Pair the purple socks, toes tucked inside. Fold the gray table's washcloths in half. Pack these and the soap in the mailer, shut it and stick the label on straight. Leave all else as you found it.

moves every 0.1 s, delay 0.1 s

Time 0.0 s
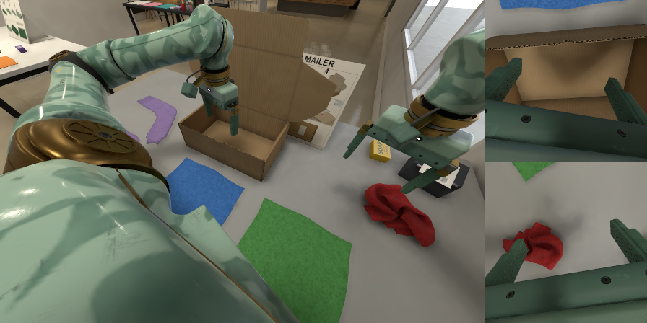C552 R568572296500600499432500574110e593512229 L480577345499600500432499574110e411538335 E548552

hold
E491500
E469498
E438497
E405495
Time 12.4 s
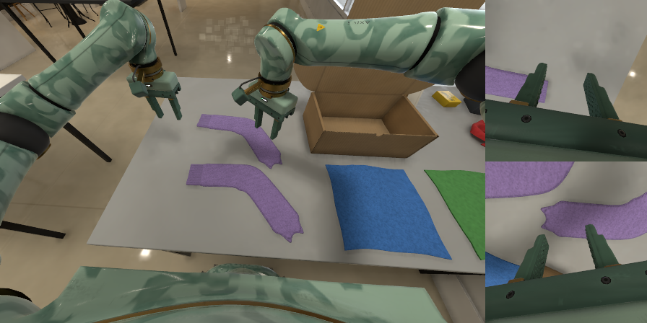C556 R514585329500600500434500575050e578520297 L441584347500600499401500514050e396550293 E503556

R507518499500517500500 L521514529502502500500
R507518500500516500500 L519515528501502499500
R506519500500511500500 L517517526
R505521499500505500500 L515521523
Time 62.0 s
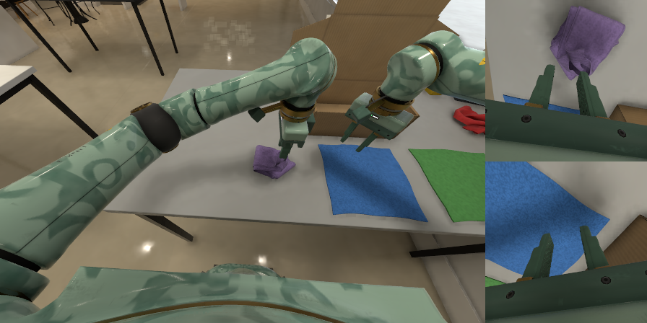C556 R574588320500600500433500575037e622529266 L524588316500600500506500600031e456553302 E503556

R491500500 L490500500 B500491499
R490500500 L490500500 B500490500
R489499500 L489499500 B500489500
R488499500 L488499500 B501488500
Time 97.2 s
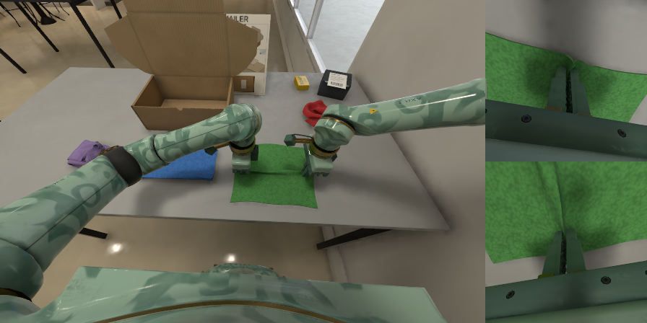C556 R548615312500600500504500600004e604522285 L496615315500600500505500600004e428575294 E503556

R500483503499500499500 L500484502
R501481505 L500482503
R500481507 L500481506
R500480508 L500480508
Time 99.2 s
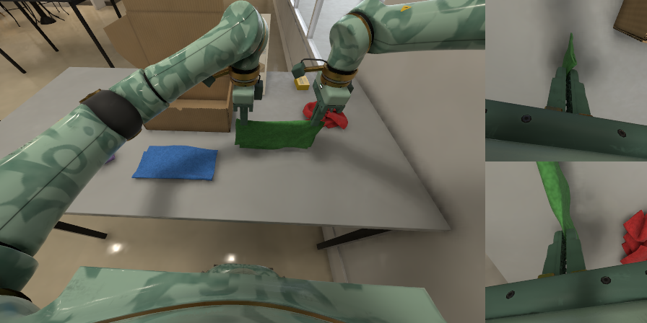C556 R549582336501600499504501600004e597507285 L497582339500600500504500600004e437548305 E503556

hold
hold
hold
hold
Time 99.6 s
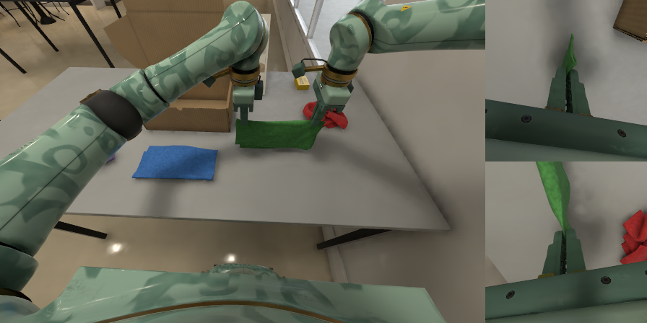C556 R549582336501600500504500600004e597507285 L497583339500600500504500600004e437548305 E503556

hold
hold
hold
hold
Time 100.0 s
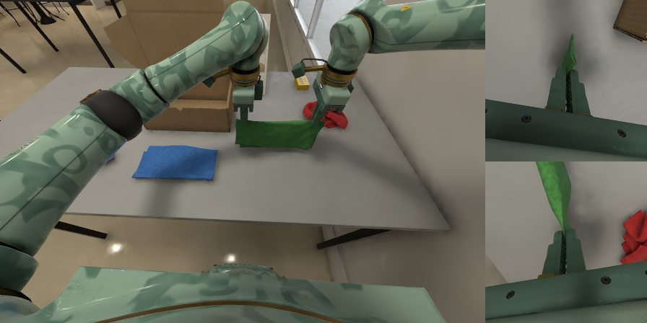C556 R549582336501600500504500600004e597507285 L497583339500600500504500600004e437548305 E503556

hold
hold
hold
hold
hold
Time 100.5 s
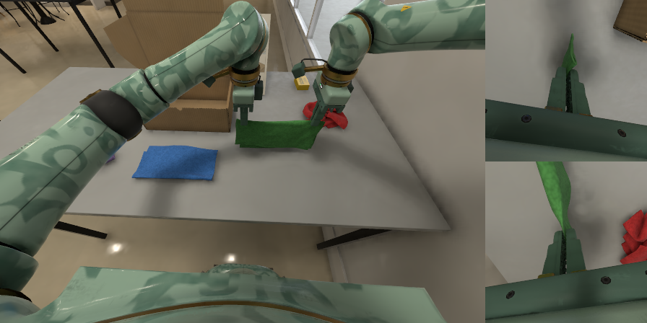C556 R549582336501600500504500600004e597507285 L497583339500600500504500600004e437548305 E503556

R500500499
R500503496501500500500 L499502497500501500500
R500507493502501500500 L499506494501501500500
R500510491503500500500 L499509491502500500500
R500511490503500501500 L499510489503500500500
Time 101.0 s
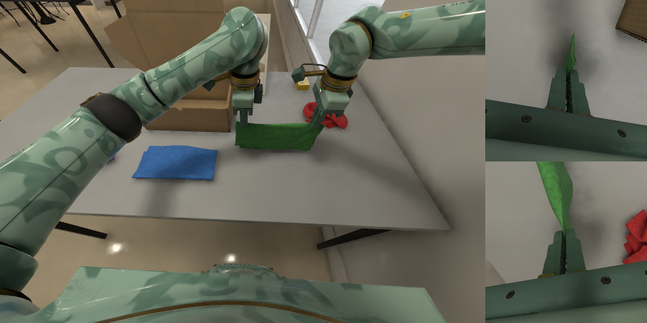C556 R549585334501600502505498600004e598507285 L497584337500600501504499600004e436550305 E503556

R499511489504500500500 L499511488503500500500
R499511487504500500500 L499511487504500500500
R499512485504500500500 L499512485504500499500
R499513484505500500500e508500494 L499512484504500499500
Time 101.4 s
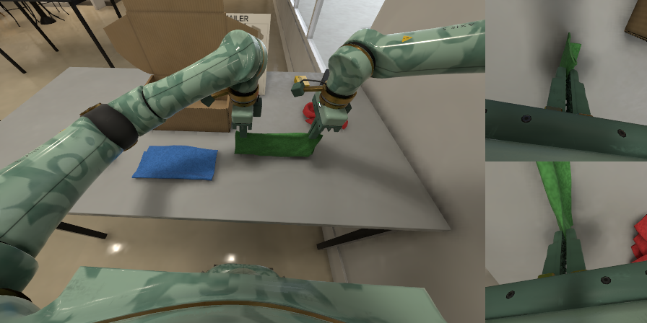C556 R549590329500600507505493600004e602509283 L497590332500600507504493600004e432554304 E503556

R500513484506500499500 L499513484505500500500
R500513483506500499500 L499513483506500500500
R499514484506500500500 L499514483506500500500e494516493
R499514485506500500500 L499515484506500500500
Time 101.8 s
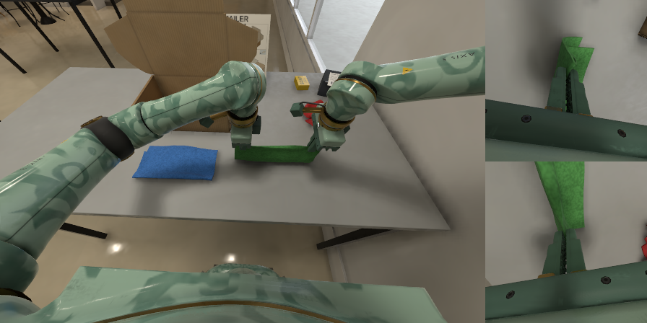C556 R549596322501599516504484599004e605510281 L496596325501599515504485599004e429560302 E503556

R499515485506500500500 L499515485506500500500
R499515485506500500500e508513498 L499515485506500500500
R500515485506500499500e508519499 L499514485506500500500
R500514486507501499500e505515500 L499514486506500500500
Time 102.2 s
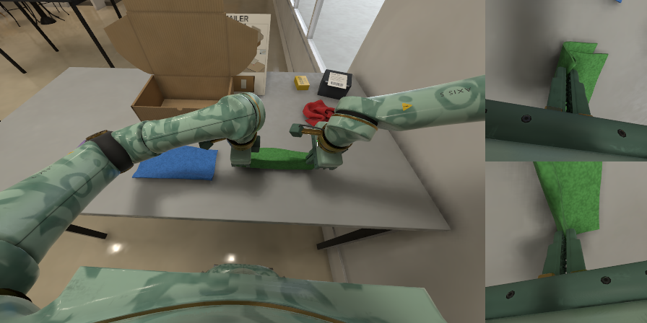C556 R549603315501597525504475597004e608514280 L496603318501597524504475597004e426567298 E503556

R499513487507501500500 L499513487507500500500
R499512487507500500500 L499513487507500500500
R499511489506500500500 L499511489506500500500
R499510490506500499500 L499510490505500500500
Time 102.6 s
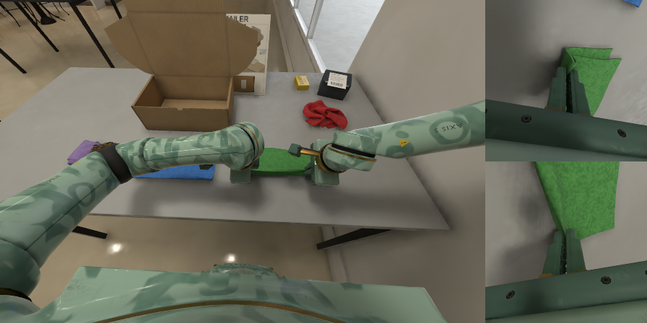C556 R548609310501594534505466594004e609520280 L496609312501594534504466594004e425573295 E503556

R500509490505500499500 L499509491505500499500
R500507492504500500500 L499507492505500499500
R500505495 L500504495
hold
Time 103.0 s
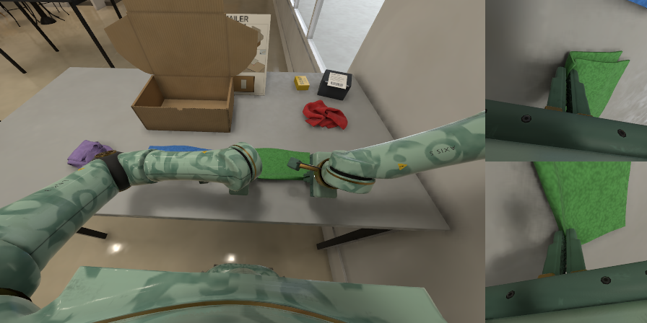C556 R548613306502591540505460591004e609524281 L495613309502591540504460591004e424577292 E503556

hold
R500499500
R500499500501500500511 L500500499500500500511
hold
R501498498500499499514 L500500498500500500511
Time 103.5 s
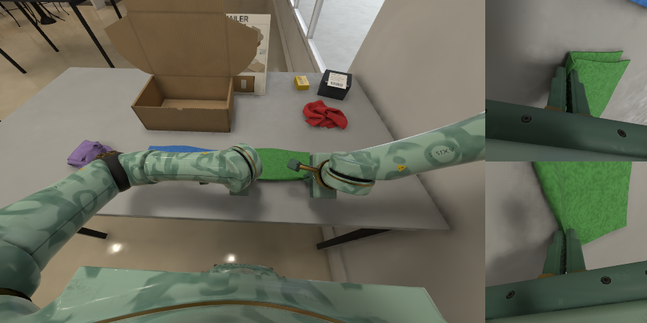C556 R548613306502591541505459591010e609525281 L496613309502592540504460591013e424577292 E503556

R500496495499499499500 L500498495499500500500e502502500
R499495492498500500500 L500496492498500501500e502499501
R500493491497500500500 L499493491497500501500e502494504
R500491491495500500506 L499490491496500500506
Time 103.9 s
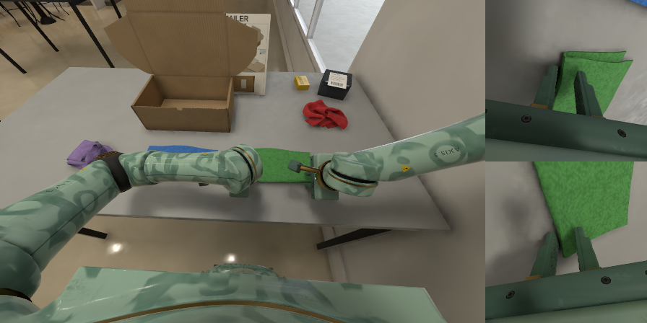C556 R548612304502592539504461592024e609523281 L496612307502592539504461592024e425577292 E503556

R499491493494500500500 L500490493495500500500
R499491496494500500504 L500491496493500501504
R500492498493500500500 L500492498492500501500
R501493499492500501504 L500493499492500500504
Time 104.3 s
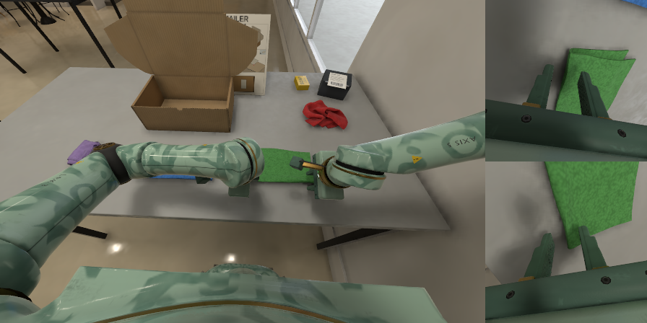C556 R548608301502595532504468595034e610520279 L495608304501595531504469595034e425572295 E503556

R500494500491500501500 L500494500491500500500
R500494501491500500504 L500494501491500501504
R500495501491500500500 L500495502492500501500
R500496501492500500500 L500496502492500500500
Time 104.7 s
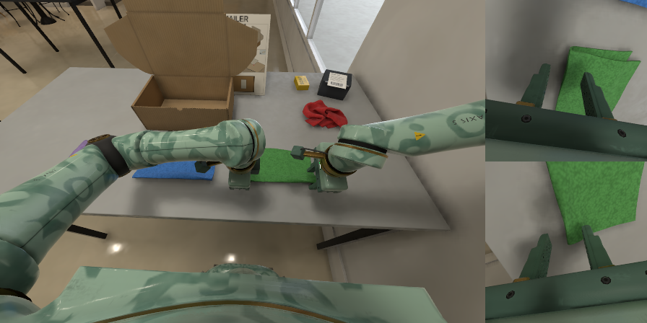C556 R548605301501598519504481598042e610517278 L495605304500598519504482598042e425568297 E503556

R500497502492500500500e497494502 L500496502492500500500
R500497502492500501504 L500497502492500500504
R500498503493500501500 L500498502493500500500
R500499503494500500500 L500498502494500500500
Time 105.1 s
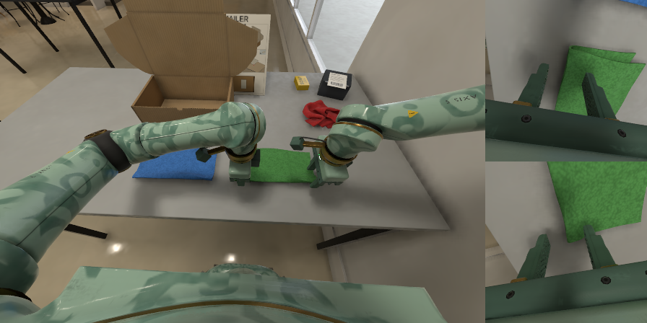C556 R548604302501600507504493600046e609516279 L496604305500600506505494600046e426566298 E503556

R500499501496500500500 L500499501496500500500e502502500
hold
hold
hold
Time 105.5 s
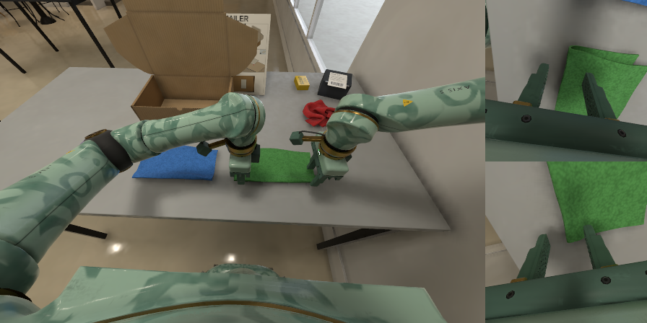C556 R548603303500600500504500600046e609516279 L496604305500600500504500600046e426567298 E503556

hold
B502500500
B506500500
B510500501
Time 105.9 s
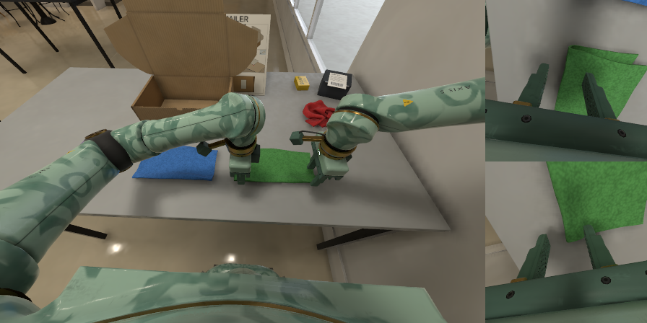C556 R548603303500600501504499600046e609516279 L496603306500600500504500600046e426567299 E503556

L500500501 B514500501
B517500501
B520500501
B522500501
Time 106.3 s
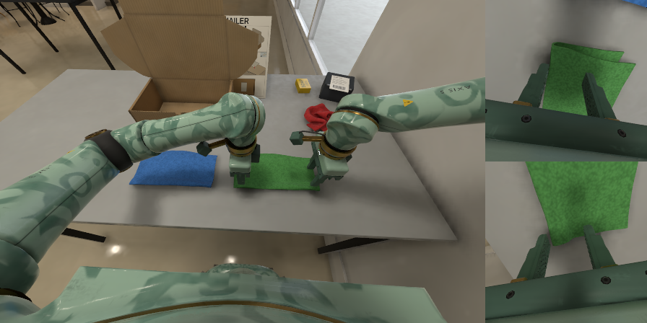C556 R548603303500600501504499600046e609516278 L496603306500600500504500600046e426567298 E503556

B522500501
B522500501
B521500500
B519500500
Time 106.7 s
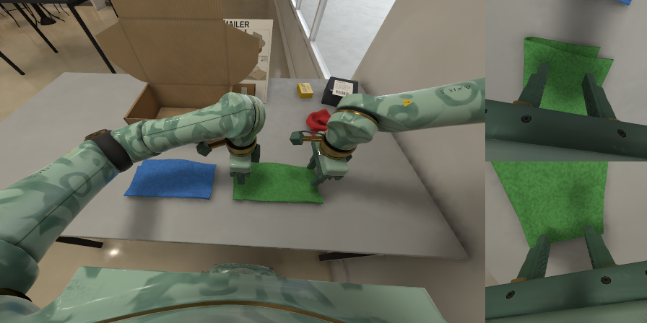C556 R548603303500600501504499600046e608516278 L496603306500600500504500600046e426567297 E503556

B516500501
B513499501
B509499500
B505500500
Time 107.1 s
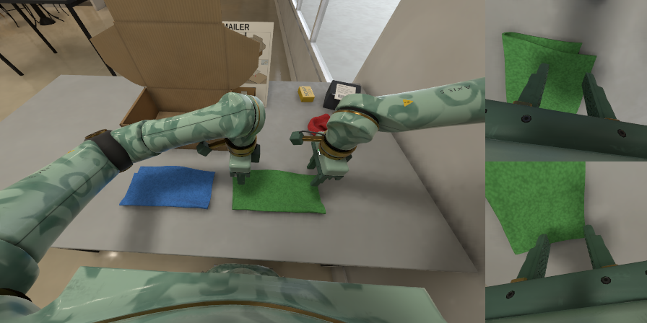C556 R548603303500600501504499600046e609516279 L496603306500600500504500600046e426566298 E503556

hold
R499499499
hold
hold
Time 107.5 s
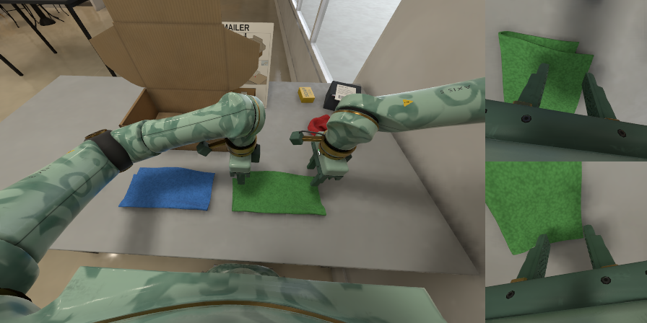C556 R548603303500600501504499600046e609516279 L496603306500600500504500600046e426567299 E503556

hold
R503493510500496500500
R506487521500492500497
R508484527500489500500
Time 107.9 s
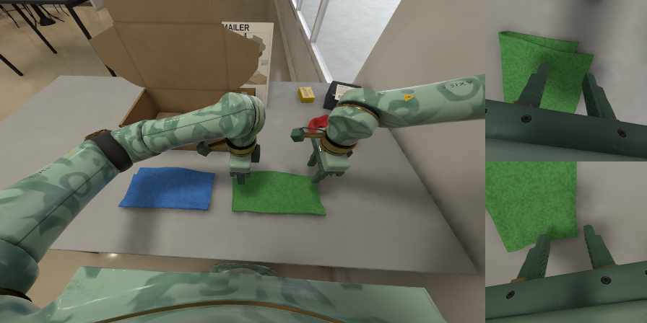C556 R549601306500600501500499600046e608515279 L496603306500600500504500600046e426567299 E503556

R509483531500487500500
R510484533500486500500
R511487534500485499500
R512492535500483499500
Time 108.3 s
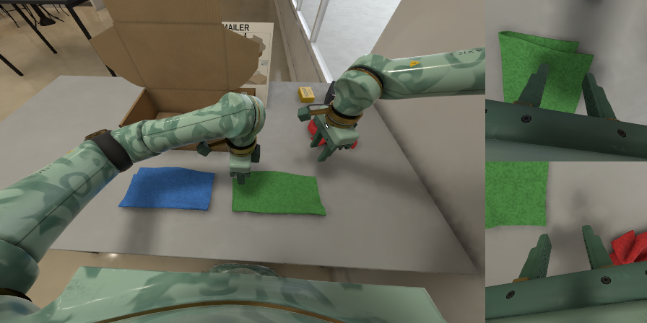C556 R553595320500600500480500598043e607512279 L496603306500600500504500600046e426566299 E503556

R512496533500482500497
R512499531500482500500
R512499529501482500500
R512499526501483499500
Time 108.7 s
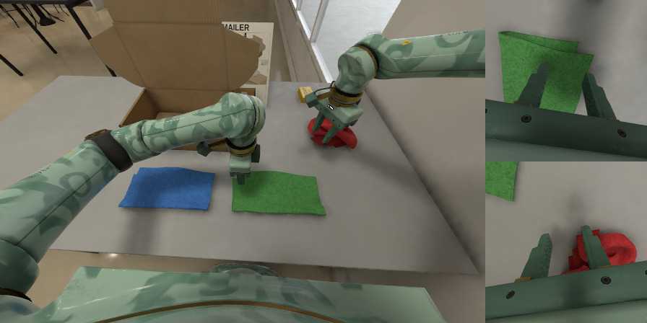C556 R558594335500600499454501589040e603512283 L496603306500600500504500600046e426566299 E503556

R511500522501485499500
R509500518501487500500
R507499514500489500500
R504499508500493500500
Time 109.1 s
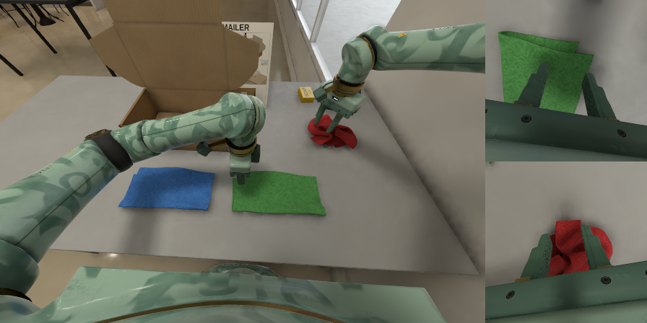C556 R563593345500600500436500577040e599514286 L496603306500600500504500600046e426566298 E503556

hold
hold
hold
R500507501501506499500
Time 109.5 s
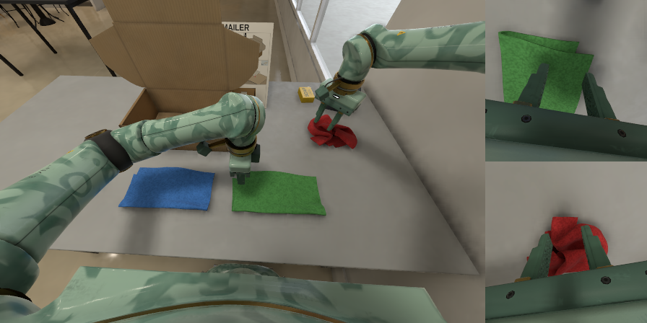C556 R564593346500600500433500574040e598515287 L496603306500600500504500600046e426566299 E503556

R500516503501511499500
R500521504500514500500
R500522504500515500500
R500521504501514500500
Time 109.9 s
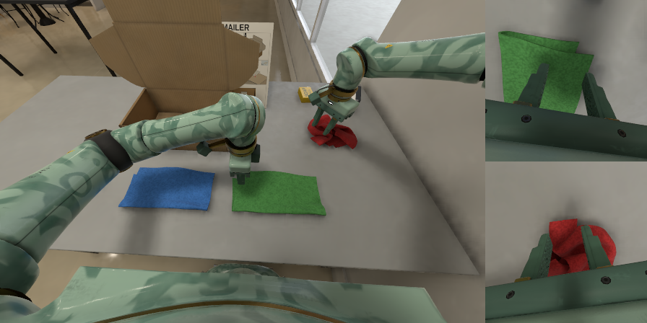C556 R564601348500600500446500584040e597519288 L496604306500600500504500600046e426566298 E503556

R500517503501511500500
R500509502500507500500
R500503500500502500500
hold
